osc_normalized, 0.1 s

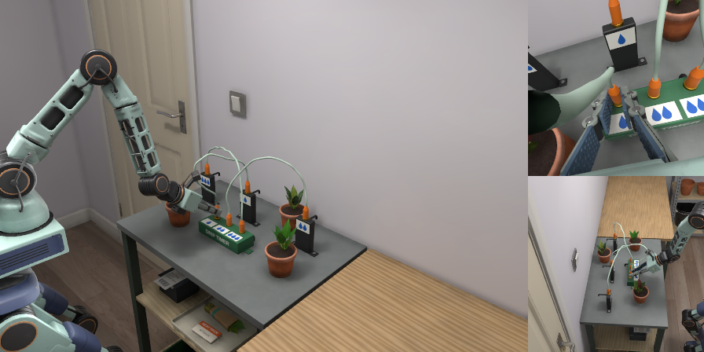R 565 -147 84, 78 5 -63, 6 -100 -1, 16. Camera -211 -1222 827, 62 66 -42, 73 -68 0

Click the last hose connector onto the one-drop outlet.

[0.000, 0.000, 0.000, 0.000, 0.000, 0.000, 1.00]
